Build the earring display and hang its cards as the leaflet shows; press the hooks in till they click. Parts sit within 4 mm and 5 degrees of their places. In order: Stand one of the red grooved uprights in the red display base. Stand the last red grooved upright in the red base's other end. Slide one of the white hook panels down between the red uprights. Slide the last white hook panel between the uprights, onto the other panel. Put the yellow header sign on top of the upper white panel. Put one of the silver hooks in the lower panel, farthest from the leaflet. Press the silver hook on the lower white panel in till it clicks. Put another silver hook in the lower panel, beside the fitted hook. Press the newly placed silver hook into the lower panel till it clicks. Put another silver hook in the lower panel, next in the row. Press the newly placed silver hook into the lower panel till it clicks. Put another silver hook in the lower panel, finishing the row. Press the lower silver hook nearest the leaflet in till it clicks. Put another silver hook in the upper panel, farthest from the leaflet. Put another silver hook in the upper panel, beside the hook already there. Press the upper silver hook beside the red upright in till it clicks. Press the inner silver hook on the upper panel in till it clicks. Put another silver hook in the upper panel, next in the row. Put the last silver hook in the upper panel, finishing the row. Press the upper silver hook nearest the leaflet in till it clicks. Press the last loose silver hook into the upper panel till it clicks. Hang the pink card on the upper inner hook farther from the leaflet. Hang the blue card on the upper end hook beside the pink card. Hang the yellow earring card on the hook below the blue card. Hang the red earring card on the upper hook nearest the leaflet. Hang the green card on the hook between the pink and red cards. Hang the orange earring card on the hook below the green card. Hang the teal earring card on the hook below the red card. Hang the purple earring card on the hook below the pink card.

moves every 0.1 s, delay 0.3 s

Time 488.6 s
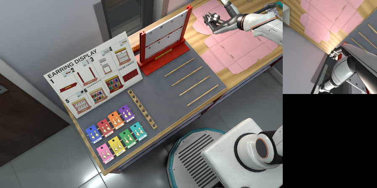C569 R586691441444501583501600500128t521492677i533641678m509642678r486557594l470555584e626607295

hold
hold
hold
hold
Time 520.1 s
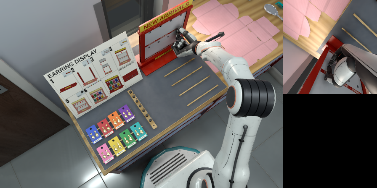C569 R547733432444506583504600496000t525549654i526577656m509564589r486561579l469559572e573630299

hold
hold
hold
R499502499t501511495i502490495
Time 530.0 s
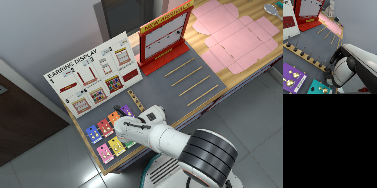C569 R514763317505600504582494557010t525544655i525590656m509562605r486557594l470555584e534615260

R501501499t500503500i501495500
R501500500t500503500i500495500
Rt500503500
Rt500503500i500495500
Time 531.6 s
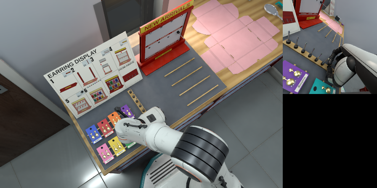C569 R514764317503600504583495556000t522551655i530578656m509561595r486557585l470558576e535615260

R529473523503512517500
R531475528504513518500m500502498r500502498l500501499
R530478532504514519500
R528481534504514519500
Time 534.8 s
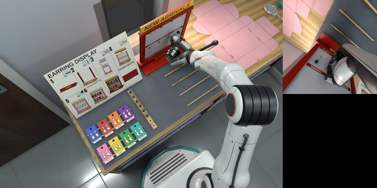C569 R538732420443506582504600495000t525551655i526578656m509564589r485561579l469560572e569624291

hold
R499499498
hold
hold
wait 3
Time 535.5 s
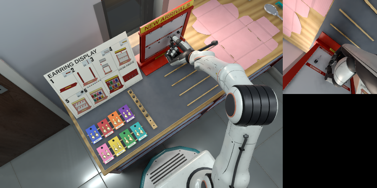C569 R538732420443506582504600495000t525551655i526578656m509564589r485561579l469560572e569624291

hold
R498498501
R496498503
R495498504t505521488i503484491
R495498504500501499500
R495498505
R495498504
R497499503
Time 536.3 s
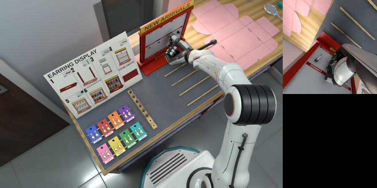C569 R536732421443506582504600495000t525551655i526579656m509564589r485561579l469560572e568624292

R498499503
R500499503
hold
R499499500
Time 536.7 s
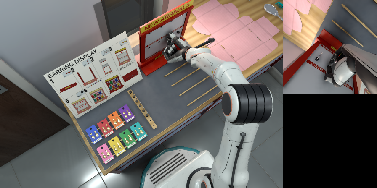C569 R534732423444507583505600495000t526551655i526579656m509564589r485561579l469560572e567625293

R498499499
R499500499
R500501500
R500502500
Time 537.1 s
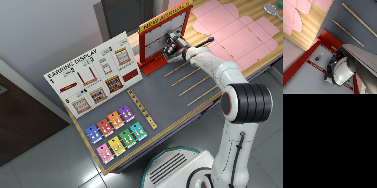C569 R534732424444507583505600495000t526551654i526579656m509564589r485561579l469560572e567625293

R501503499
R501503498
R502503497
hold
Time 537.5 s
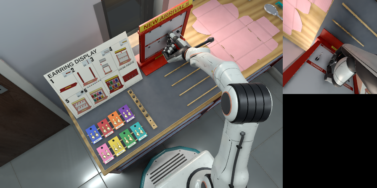C569 R534732424444506583505600496000t526550654i526578656m509564589r485561579l469560572e567625294

hold
hold
R500502499t501511495i501492496
R500500500t500501500i500499500
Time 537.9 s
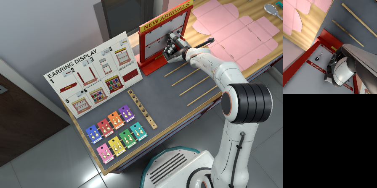C569 R534732424444506583505600496000t526550654i526578656m509564589r485561579l469560572e567625293

Rt500499500i500501500
R500500499t500499500i500502500
Rt501499499
Rt501498500i500503500
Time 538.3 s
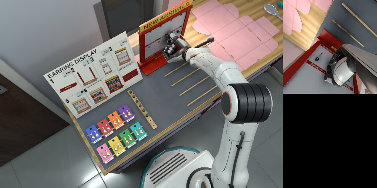C569 R534733424444507583505600495002t526548655i526579656m509564589r485561579l469560572e567625293

Rt500493500i499509500m500499506r500498505l501497503
R500499499t499492500m500499508l500498504
Rt498495499m500499508r500497510l501497508
Rt498501500m499500508l501499505
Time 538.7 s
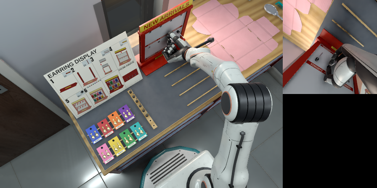C569 R534733424444507583505600495007t527545655i526583656m509564590r485560580l469559573e567625294

R501499498t499503500m499499508r500500505
R502499497500500501500r500500503l501500502
R505499494m500500503r500500503l500500502
R507499492501499501500m500500502l500500502
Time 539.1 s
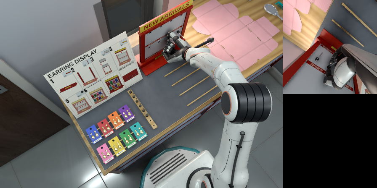C569 R534733424444507583505600495012t524542655i525589656m509562602r485558590l469556580e567625294

R506501492r500500502l500500502
R503504495l501500502
R500504499
R498504503l501499501
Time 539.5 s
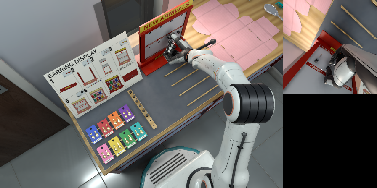C569 R537733421443505582503600496011t525543654i525590656m509561605r486558593l469556583e569625293

R497504504
R497504504
R496505504
R495508505t501502501
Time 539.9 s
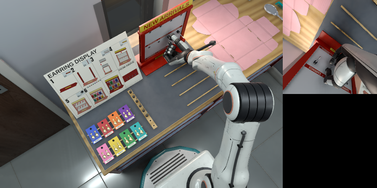C569 R536735422443505582503600496012t524542654i525590656m509561605r486558594l470555584e569626294

R494509505t501504502
R493511505
R493511506t502509502
R492511507t502511501
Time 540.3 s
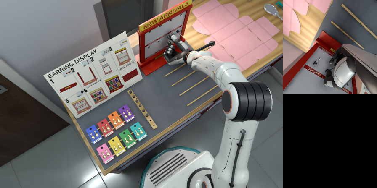C569 R536736423444504582503600497017t523537654i525590656m509561605r486558594l470555584e568627296

Rt502514501
R492510506t503516501
Rt503519500
Rt503521500
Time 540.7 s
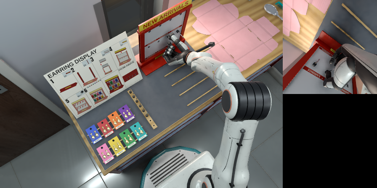C569 R536737423444503583503600498020t523534654i525590656m509561605r486558594l470555584e568628297

Rt504522499
Rt504523498
Rt504524497
Rt504525496
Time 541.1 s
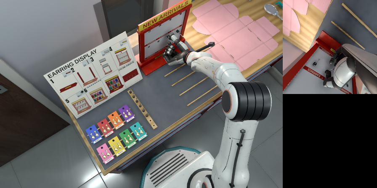C569 R536737423444503583502600498018t523536655i525590656m509561605r486558594l470555584e568628297

Rt504519497i499506500
R492512506t504517498i499507500
R493510505t504516498
R495506503
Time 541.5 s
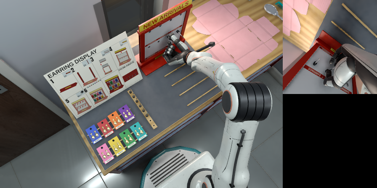C569 R536736423444503583502600498016t523539654i525591656m509561605r486558594l470555584e568628297

R497502501t503515499
R499499499t503513499
R501497496t502510500
R503495491499498498500t501506500
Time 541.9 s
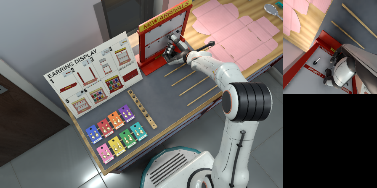C569 R536735423443504582503600497015t525542653i524597656m509562606r486558594l470555584e568627295

R504494485498496495500t500503499
R502495476498493491500t499499499
R499495469498490487500t499494500
R496497464497488484500t498489501
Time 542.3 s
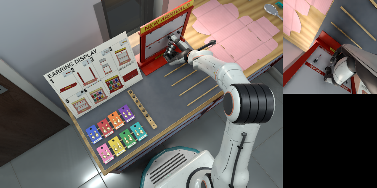C569 R537733419441508580507600495008t526550654i524597656m509562606r486558594l470555584e569624291

R493498464497488483500t498490501
R492499466497488483500t499493500
R492499468497488483500
R491499470497489485500t500498500
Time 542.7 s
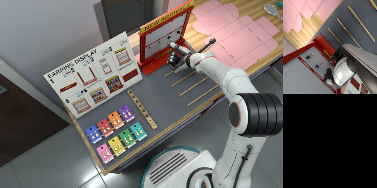C569 R535733404433525570530595494017t524540654i524597656m509562606r486558594l470555584e568617281

R491500471497489486500
R490500471497489485500
R490500472497490485500
R489500470496489484500
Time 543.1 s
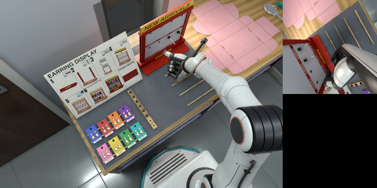C569 R531735390430544556552585498021t524536654i524597656m509562606r486558594l470555584e566612272

R488501467496488483500
R487501465496487482500
R485501463496486481500
R484502462496486480500
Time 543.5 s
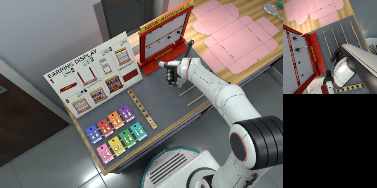C569 R527736376435563543571570504021t524536654i524597656m509562606r486558594l470555584e563609264

R484502462496486480500
R484503461496486480500
R483504460496485480500
R482505461496485480500
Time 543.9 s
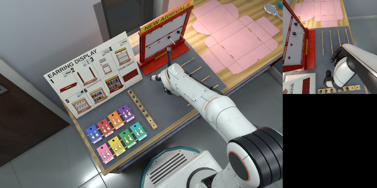C569 R522738359450582526586547518021t524536654i524597656m509562606r486558594l470555584e560608257

R482507461496485480500
R483508462496486481500
R483509463496486482500
R485510468496488484500
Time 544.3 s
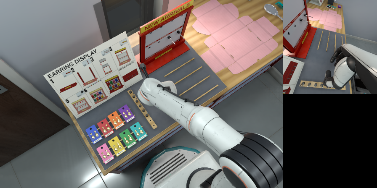C569 R516741341473595514591521536021t524536654i524597656m509562606r486558594l470555584e555608255

R488511474496490486500
R492511481497492489500
R495510487498494492500
R497507492498496496500
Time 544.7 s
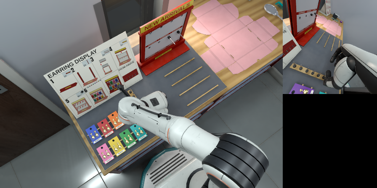C569 R510745327496600506586500551021t524536654i524597656m509562606r486558594l470555584e546610256

R499504496498498498500
R500501498
hold
hold
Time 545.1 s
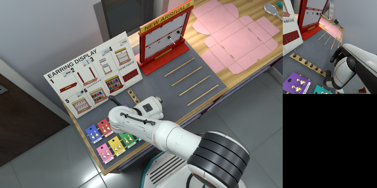C569 R509748323504600504582494556021t524536654i524597656m509562606r486558594l470555584e541612257

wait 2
R502500500
hold
R502500501
hold
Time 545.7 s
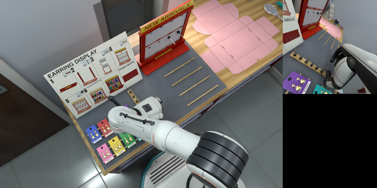C569 R509749323504600503582494557021t524536654i524597656m509562606r486558594l470555584e541612257

hold
hold
hold
hold
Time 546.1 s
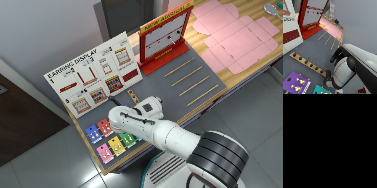C569 R509749323504600503582494557021t524536654i524597656m509562606r486558594l470555584e541612257

hold
R501505499t500506500i500495500
R501512499
R501520500i500495500
R501525500i500495500
R501527500i500495500
R501524500t500501500i500495500
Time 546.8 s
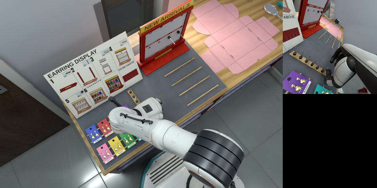C569 R509754323505600503582494557014t524542654i524593656m509561605r486558594l470555584e537614259

R501519500t501502500i501495500
R501512500t501503500i501495500
R501505500t500504500i501494500
R501501500t500504500i501495500
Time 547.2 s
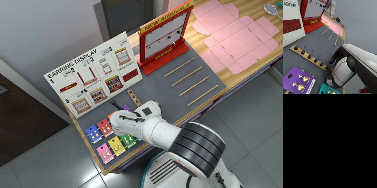C569 R509765323505600503582494557010t524543655i525588657m509561605r486558594l470555584e531619264

Ri500494500
Rt500503500i500494500
Rt500504500i500494500
Rt500503498i501496497
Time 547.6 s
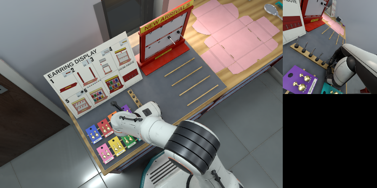C569 R509767323504600503582494557003t525547655i526582657m509561605r486558594l470555584e530619265

Rt501510495i502490493m500500496r500500497l501501497
Rt502517491i503483489r500500496l501501496
Rt503519490i504482489m500500495r500500496
Rt503520490i503481489m500500495r500500496l501501496
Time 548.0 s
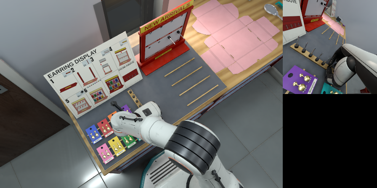C569 R509766323504600503582494557000t524549654i526579656m509561605r486558593l470555584e530619265

Rr500500496
R501498499m500500496r500501496l501501497
R502495500m500500496r500501496l500501497
R505488501501502503500
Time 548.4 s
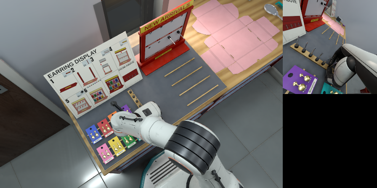C569 R509767323504600503582494557000t524549654i526578656m509562598r486557588l470557578e530619265

R510481503502505506500m500500496r500501496l500501497
R517476508502508511500m500500496r500501496l500501497
R522474514503511515500
R526474520503513518500m500501497r499502498l500501498
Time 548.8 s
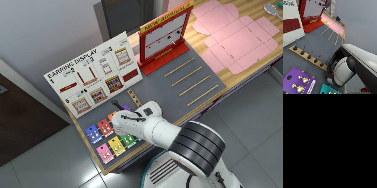C569 R511762324500600505584497553000t524549654i526578656m509562594r486558584l470558575e535616262

R527478523504513519500
R527481527504514519500m500502499r499502499
R525484530504514519500
R521485532504514518500
